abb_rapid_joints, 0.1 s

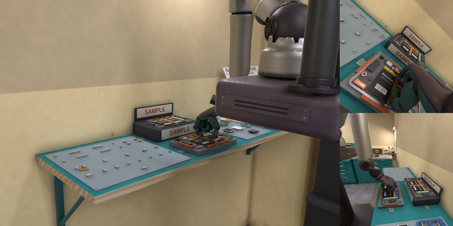R joints 34 59 -5 115 -48 -36 11, 439 -185 23, 0 0 -100, 100 6 0, 11, tips 18 28 106, 17 66 108, 6 43 74, -10 40 66, -21 39 59. Torso joints 827. Base. Camera -255 677 355, 70 -68 -21, -69 -72 3
MoveAbsJ [33.7,59.1,-4.5,115.2,-48.3,-35.7,11.4], vmax, fine, tool0;
g_MoveTo 11.3;
Set_thumb [17.6,28.1,106.2];
Set_index [17.3,65.5,108.1];
Set_middle [6.4,43.4,74.0];
Set_ring [-9.9,40.3,65.8];
Set_little [-21.0,39.3,59.1];
Set_torso [827.0];
Set_base [0.0,0.0,0.0];

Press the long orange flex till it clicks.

MoveAbsJ [33.4,59.8,-4.6,114.9,-47.4,-35.8,11.2], vmax, fine, tool0;
Set_thumb [17.7,28.1,106.2];
Set_index [17.3,65.2,108.1];
Set_middle [6.3,43.4,74.1];
Set_ring [-10.0,40.6,65.8];
Set_little [-20.8,39.5,58.6];
Set_base [-0.1,0.1,0.0];
